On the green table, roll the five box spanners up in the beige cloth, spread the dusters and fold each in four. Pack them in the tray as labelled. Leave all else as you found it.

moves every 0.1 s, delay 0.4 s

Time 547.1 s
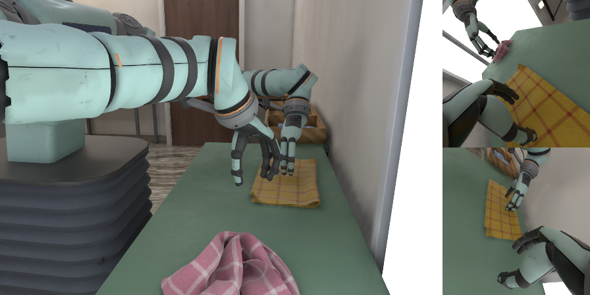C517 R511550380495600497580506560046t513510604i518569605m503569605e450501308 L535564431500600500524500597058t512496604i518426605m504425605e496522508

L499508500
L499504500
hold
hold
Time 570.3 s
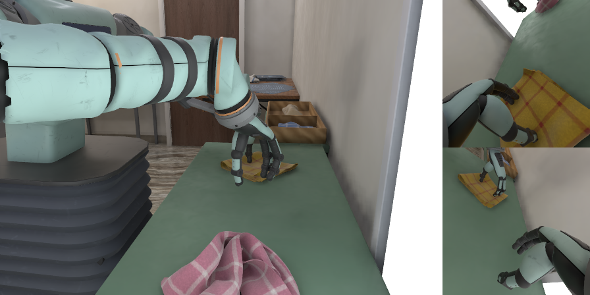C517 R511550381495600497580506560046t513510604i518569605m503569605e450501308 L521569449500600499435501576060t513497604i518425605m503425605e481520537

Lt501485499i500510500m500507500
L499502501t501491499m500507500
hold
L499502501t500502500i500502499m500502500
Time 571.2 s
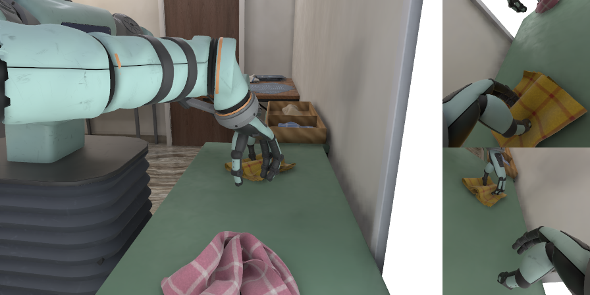C517 R511550380495600497580506560046t513510604i518569605m503569605e451502308 L522569449500600499435501576036t513483604i518434605m503433605e481521537

hold
Lt500501500i500499500m500499500
Lt501491500i500505500m500502500
Lt501482498i500510499m500505499
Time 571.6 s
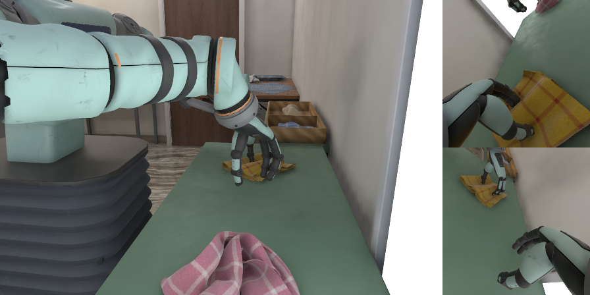C517 R511550381495600497580506560046t513510604i518569605m503569605e451502308 L521569449500600499435501576047t512491604i518431605m503431605e481520537

L500502500t502475496i500515498m500507499
Lt501478495i500514498m500508499
Lt501490498i500509499m500506500
Lt500499500
Lt500505502i500500501m500500501
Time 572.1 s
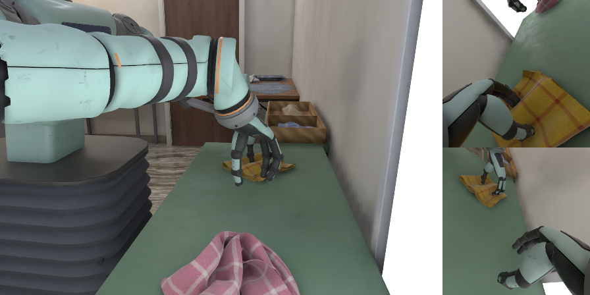C517 R511550380495600497580506560046t513510604i518569605m503569605e451502308 L522569449500600499435501576028t513478603i518438605m503435604e481521537

Lt499511503i500495501m500497501
Lt499514503i500492501m500496501
Lt499513502i500492501m500496501
Lt500511501i500492501m500496501
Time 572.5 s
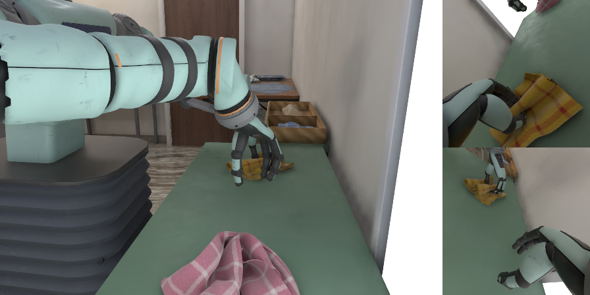C517 R511550380495600497580506560046t513510604i518569605m503569605e451501308 L522569449500600499435501576014t514470602i518445604m503441604e481521537

Lt500509501
Lt500508500i500495500
Lt500501500i500499500m500501500
L499501500t500493499i500503500
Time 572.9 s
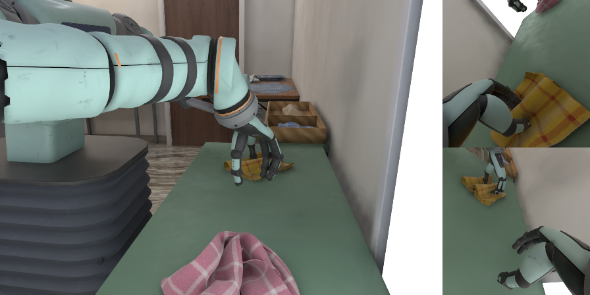C517 R511550381495600497580506560046t513510604i518569605m503569605e451502308 L522569449500600499435501576030t513481604i518439605m503437605e481520537

Lt501485498i500508499m500503500
L500502500t502477495i500513498m500506499
Lt502475492i500516496m500508498
Lt501483495m500507499
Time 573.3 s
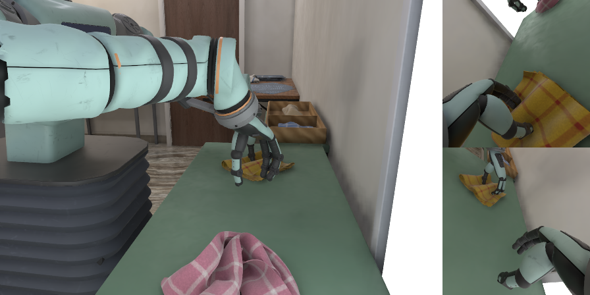C517 R511550380495600497580506560046t513510604i518569605m503569605e451502308 L522569449500600499435501576036t513485604i517437605m503437605e482520536

Lt500495499i500506499m500503500
Lt501501501i500504499
Lt500503502i500502500m500501501
Lt500505502i500501500
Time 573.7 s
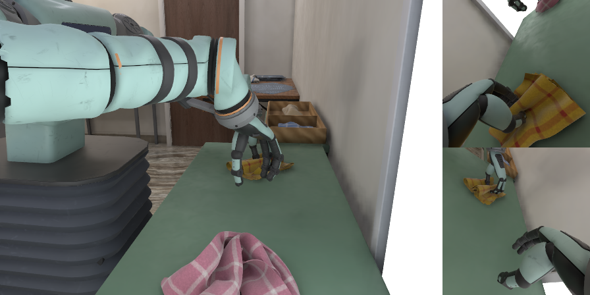C517 R511550380495600497580506560046t513510604i518569605m503569605e451501308 L522569449500600499435501576007t513465600i518446604m503444603e482521536

Lt500505502i500499501m500500501
Li500500501
Lt501498500i500503500m500501500
Lt501494499i499505499m500503500
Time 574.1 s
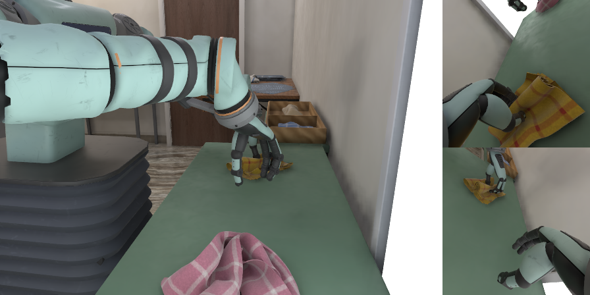C517 R511550380495600497580506560046t513510604i518569605m503569605e451501308 L522569449500600499435501576008t513468602i518448604m503445604e482521536

L499500500t501494498
Lt501494498i500505498m500503499
Lt501494498m500503499
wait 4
L498496501
L498491501
